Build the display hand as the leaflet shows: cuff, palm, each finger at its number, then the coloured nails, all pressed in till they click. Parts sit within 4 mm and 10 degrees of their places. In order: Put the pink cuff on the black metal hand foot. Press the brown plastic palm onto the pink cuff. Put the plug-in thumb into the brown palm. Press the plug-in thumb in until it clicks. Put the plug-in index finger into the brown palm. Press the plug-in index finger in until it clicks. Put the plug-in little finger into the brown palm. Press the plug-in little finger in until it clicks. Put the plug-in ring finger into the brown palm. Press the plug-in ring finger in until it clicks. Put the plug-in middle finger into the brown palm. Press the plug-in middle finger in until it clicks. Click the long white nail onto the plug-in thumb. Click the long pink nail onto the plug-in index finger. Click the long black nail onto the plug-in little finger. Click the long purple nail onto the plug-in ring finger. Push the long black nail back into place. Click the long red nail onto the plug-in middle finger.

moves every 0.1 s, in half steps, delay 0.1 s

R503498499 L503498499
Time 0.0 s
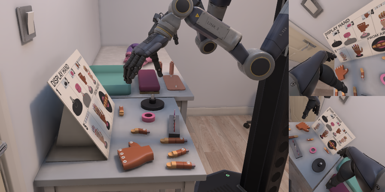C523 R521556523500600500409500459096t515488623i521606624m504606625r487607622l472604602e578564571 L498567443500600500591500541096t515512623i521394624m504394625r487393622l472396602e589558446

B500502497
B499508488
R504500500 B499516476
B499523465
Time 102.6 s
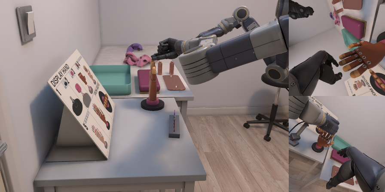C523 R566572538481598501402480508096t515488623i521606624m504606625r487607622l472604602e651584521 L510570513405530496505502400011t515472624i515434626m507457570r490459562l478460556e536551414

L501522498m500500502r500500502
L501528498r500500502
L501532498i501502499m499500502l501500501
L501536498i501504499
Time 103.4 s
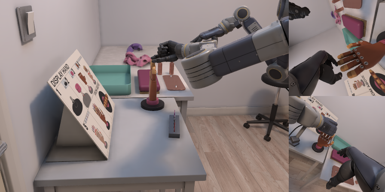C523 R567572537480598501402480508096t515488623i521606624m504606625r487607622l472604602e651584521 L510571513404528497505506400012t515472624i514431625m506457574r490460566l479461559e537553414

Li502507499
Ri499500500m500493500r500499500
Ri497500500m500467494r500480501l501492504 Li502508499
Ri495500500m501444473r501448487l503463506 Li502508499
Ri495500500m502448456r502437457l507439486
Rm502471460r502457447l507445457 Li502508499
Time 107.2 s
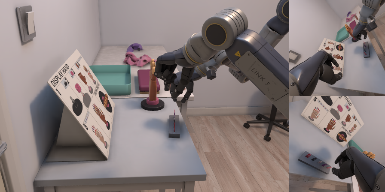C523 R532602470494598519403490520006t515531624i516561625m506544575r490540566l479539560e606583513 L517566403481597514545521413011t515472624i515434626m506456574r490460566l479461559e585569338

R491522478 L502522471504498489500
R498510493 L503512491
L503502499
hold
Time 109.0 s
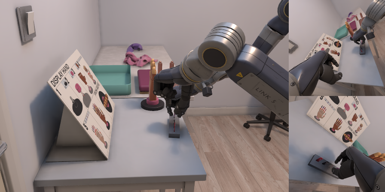C523 R529613464492598518403488521006t515531624i516561625m506544575r490540566l479539560e606584510 L517572395490598517548520415011t515472624i515434626m506456574r490460566l479461559e590571339

R502506501
hold
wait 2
Rt500505500i500495500
hold
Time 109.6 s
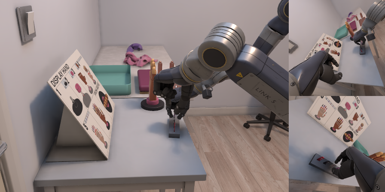C523 R529614464492598518403488521006t515531624i516561625m506544575r490540566l479539560e606584510 L517572395490598517548520415011t515472624i515434626m506456574r490460566l479461559e590571339

Rt500505500i501495500
Rt500505500i501495500
Rt500505500i501495500
Rt500505500i501495500
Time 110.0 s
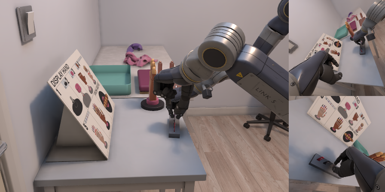C523 R529614464492598518403488521000t515538625i516555626m506544575r490540566l479539560e606584510 L517572395490598517548520415011t515472624i515434626m506456574r490460566l479461559e590571339

Ri500497500
R501498503t500504498i500495498m500500499r500500499l500500499
R501494503t501508497i501491496m500500497r500500497l500500498
R502492501t501511495i502489495l501500497
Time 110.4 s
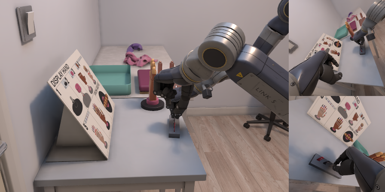C523 R529614464492598518403488521000t515539625i517551626m506544574r490540566l479539559e606584510 L517572395490598517548520415011t515472624i515434626m506456574r490460566l479461559e590571339

R503490499t501513495i501492496m500500497r500500497
R504488501i501494497m500500497r500500497l501501497
R503480503t502513496i501495498m500500497r500500497
R502466507i501495497m500500497r500500497l500500498
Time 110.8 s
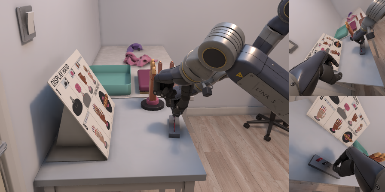C523 R529611464492598518403488521000t514538624i517549625m506544570r490540562l479540556e605584510 L517572395490598517548520415011t515472624i515434626m506456574r490460566l479461559e590571339

R501448515500496500500m500500497r500500497l500500498
R502432529501494498500e482484521
R502422546501494498500m500500497r500501497l500501498e482482530
R501422560500494500500e491482535
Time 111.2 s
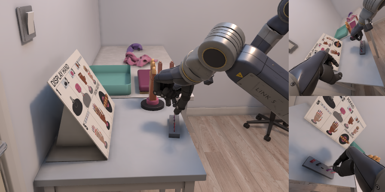C523 R529599469492598518402489518000t514538625i517549625m506544567r490540559l479540553e602581514 L517572395490598517548520415011t515472624i515434626m506456574r490460566l479461559e590571339

R499430572500494500500t503513496m500500497l500501498
R497438582500494500500
R498446587500494500500i501495498m500501498r499501499l500501499
R496452590500494500500
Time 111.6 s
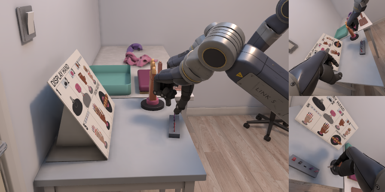C523 R528584485491598518402489513000t515538625i517549625m506544564r490541557l478541551e604578522 L517572395490598517548520415011t515472624i515434626m506456574r490460566l479461559e590571339

R493458593501494498500
R490464596501494498500r500502499e517480545
R487470598500494500500e520480544
R484476599502494501500e519482539
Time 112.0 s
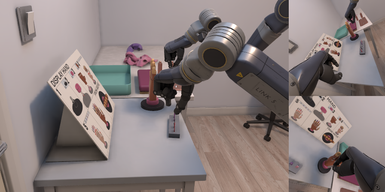C523 R526575506491598518401490509000t515538625i517549625m506545563r490542556l478542551e608574532 L517572395490598517548520415011t515472624i515434626m506456574r490460566l479461559e590571339

R477482596502494501500
R469490593500494500500
R459502581 L502500501
R451516563499498502500
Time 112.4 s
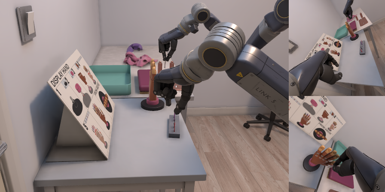C523 R520572527491598517401490504000t515538625i517549625m506545563r490543556l478542551e610570538 L517572395490598517548520415011t515472624i515434626m506456574r490460566l479461559e590571339

R454520538
R467518515
R480510501502500501500
R493504497
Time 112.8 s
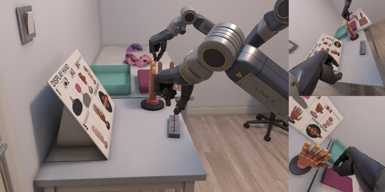C523 R511576534491598517401490503000t515538625i517549625m506545563r490543556l478542551e607568538 L517572395490598517548520415011t515472624i515434626m506456574r490460566l479461559e590571339

Rt503514495i500496498
hold
hold
R498504499501506496500
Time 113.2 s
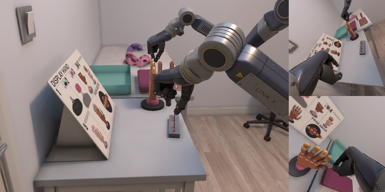C523 R510577534491598518401490503000t515539625i517549625m506545563r490543556l478542551e607568538 L517572395490598517548520415011t515472624i515434626m506456574r490460566l479461559e590571339

R494506498503512493500
R494508498502510494500
R496510500501506496500
R496510499
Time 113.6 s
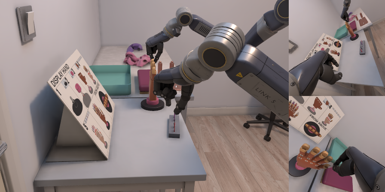C523 R509579534496598519401494510000t515539624i517550625m506545563r490543556l478542551e604567537 L517572395490598517548520415011t515472624i515434626m506456574r490460566l479461559e590571339

R498510499
R500510500
R500508500
R502506501
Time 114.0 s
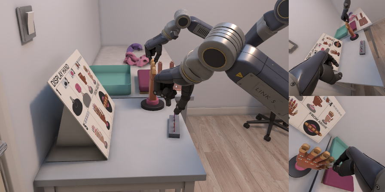C523 R508581534496598520401494510000t515539624i517550625m506545563r490543556l478542551e604567537 L517572395490598517548520415011t515472624i515434626m506456574r490460566l479461559e590571339

R502506501
R504506501
R504506501
hold
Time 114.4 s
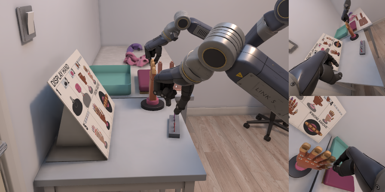C523 R508582534496598520401494510000t515539624i517550625m506545563r490543556l478542551e604568536 L517572395490598517548520415011t515472624i515434626m506456574r490460566l479461559e590571339

hold
hold
R503504499500502500500t504515494i501494497
R503504499500504500500t504516494i501493497
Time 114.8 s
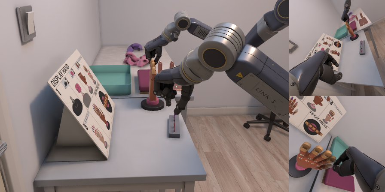C523 R508582534496598520401494510000t515539624i517550625m506545563r490543556l478542551e604568536 L517572395490598517548520415011t515472624i515434626m506456574r490460566l479461559e590571339

R503506499500504500500i501493497e501498503
R502508501i501493497
R504510501
R504512501
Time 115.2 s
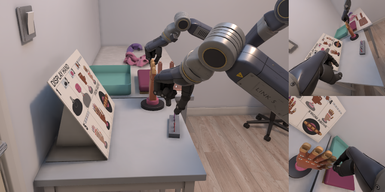C523 R508583534496598520401494512000t515539624i517550625m506545563r490543556l478542551e605568536 L517572395490598517548520415011t515472624i515434626m506456574r490460566l479461559e590571339

R503514499
R503514499
R503514499
R502510501
